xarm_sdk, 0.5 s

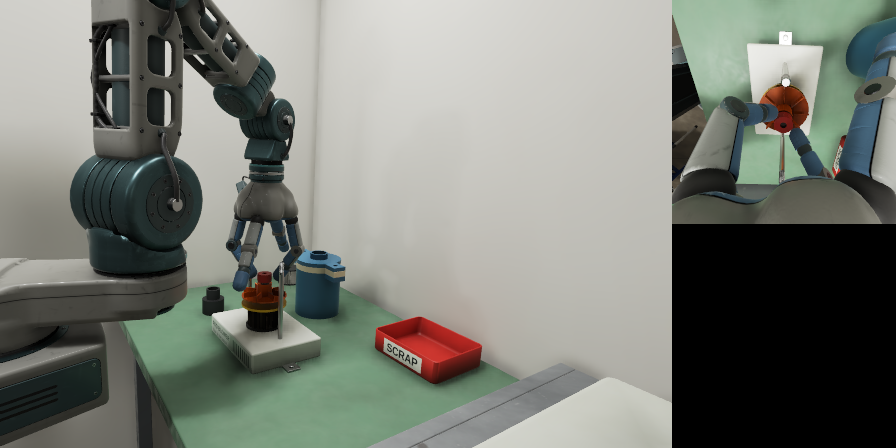R 449 -37 139, 0 0 -100, 52 -85 0, 29, tips 0 -24 157, 123 0 139, 0 24 157, -124 0 139. Base. Camera -60 -621 375, 75 63 -19, 65 -76 5
arm.set_servo_cartesian([449.0, -36.9, 138.7, 179.9, 0.1, 31.4])
arm.set_gripper_position(152)
arm.move_thumb(0.0, -24.0, 157.0)
arm.move_index(123.5, 0.0, 138.7)
arm.move_middle(0.0, 23.7, 157.3)
arm.move_ring(-123.6, 0.0, 138.5)
base.move(0.0, 0.0, 0.0)

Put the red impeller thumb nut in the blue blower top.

arm.set_servo_cartesian([448.3, -37.3, 138.3, 180.0, 0.1, 14.2])
arm.set_gripper_position(19)
arm.move_thumb(0.0, -11.0, 151.4)
arm.move_index(116.4, 0.0, 144.7)
arm.move_middle(0.0, 3.1, 148.3)
arm.move_ring(-116.5, 0.0, 144.6)
base.move(0.1, 0.0, 0.0)
